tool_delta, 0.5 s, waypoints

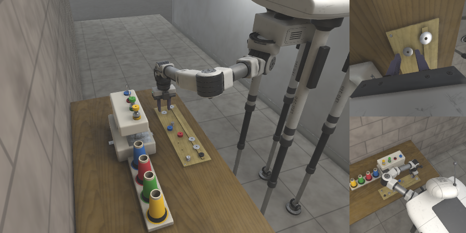R -53 738 1103, 0 100 0, 94 0 33, 38. Base. Camera 775, 0 58 81, 100 0 0

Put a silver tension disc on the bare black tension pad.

R500500518500500500500
